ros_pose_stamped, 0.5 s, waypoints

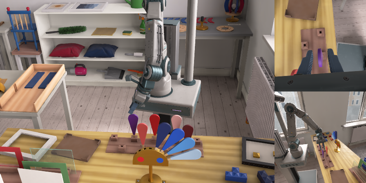R 392 -49 201, 10 -46 -88, -98 -20 -1, 31. Base. Camera 1543 388 1025, -81 -28 -51, -31 95 -4
pose: {position: {x: 0.3915, y: -0.0485, z: 0.2005}, orientation: {x: 0.751, y: -0.614, z: 0.190, w: 0.151}}
gripper: {position: 0.0310}
base: {forward: 0.0000, left: 0.0000, turn_left: 0.000}

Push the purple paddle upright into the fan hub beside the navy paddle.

pose: {position: {x: 0.3931, y: -0.0483, z: 0.1420}, orientation: {x: 0.751, y: -0.612, z: 0.191, w: 0.158}}
